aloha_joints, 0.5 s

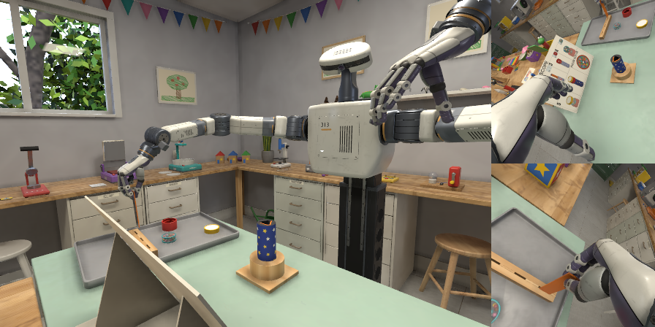R joints 99 52 -110 63 89 -45 19, 714 -445 172, 0 -1 -100, 100 -7 1, 0, tips 15 39 124, 24 51 125, 6 50 125, -10 40 62, -21 39 56. L joints 89 66 -50 98 105 -92 -12, 498 322 403, 0 0 -100, -66 75 0, 96, tips 15 12 123, 21 -106 124, 4 -106 125, -13 -107 122, -28 -104 102. Torso joints 666. Base. Camera 1016 450 389, -68 -72 -14, -73 69 -2
[1.554, 1.158, -0.876, 1.707, 1.828, -1.612, -0.208, 1.00, 0.015, 0.012, 0.123, 0.021, -0.106, 0.124, 0.004, -0.106, 0.125, -0.013, -0.107, 0.122, -0.028, -0.104, 0.102, 1.721, 0.909, -1.917, 1.100, 1.548, -0.787, 0.328, 0.00, 0.015, 0.039, 0.124, 0.024, 0.051, 0.125, 0.006, 0.050, 0.125, -0.010, 0.040, 0.062, -0.021, 0.039, 0.056, 0.666, 0.000, 0.000, 0.000]

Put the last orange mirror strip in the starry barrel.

[1.554, 1.157, -0.876, 1.705, 1.828, -1.612, -0.208, 1.00, 0.015, 0.012, 0.123, 0.021, -0.106, 0.124, 0.004, -0.106, 0.125, -0.013, -0.107, 0.122, -0.028, -0.104, 0.102, 1.880, 0.952, -1.907, 1.379, 1.526, -0.902, 0.286, 0.00, 0.020, 0.076, 0.103, 0.018, 0.032, 0.115, 0.004, 0.032, 0.113, -0.010, 0.041, 0.058, -0.021, 0.039, 0.053, 0.666, 0.000, 0.000, 0.000]
